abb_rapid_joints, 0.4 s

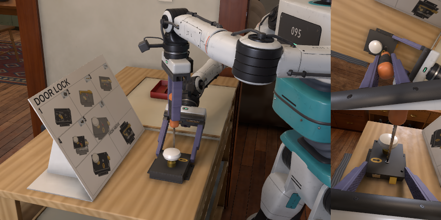R joints 25 53 -54 114 -110 32 -25, 440 -70 23, 37 73 -57, 89 -45 0, 95. L joints 93 2 -87 78 92 -94 -102, 454 -49 171, 0 0 -100, 4 -100 0, 29. Torso joints 385. Base. Camera 673 896 610, -18 -90 -40, -98 19 2
T_ROB_R: MoveAbsJ [24.5,52.9,-54.0,113.8,-110.0,31.9,-24.5], vmax, fine, tool0;
T_ROB_R: g_MoveTo 94.9;
T_ROB_L: MoveAbsJ [93.0,2.4,-86.5,77.5,92.4,-94.4,-102.4], vmax, fine, tool0;
T_ROB_L: g_MoveTo 28.8;
Set_torso [384.6];
Set_base [0.0,0.0,0.0];

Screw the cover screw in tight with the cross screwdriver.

T_ROB_R: MoveAbsJ [24.8,53.0,-53.9,114.1,-110.0,32.3,-24.0], vmax, fine, tool0;
T_ROB_R: g_MoveTo 84.9;
T_ROB_L: MoveAbsJ [93.1,2.4,-86.8,77.9,92.2,-94.1,-155.0], vmax, fine, tool0;
T_ROB_L: g_MoveTo 1.4;
Set_torso [381.5];
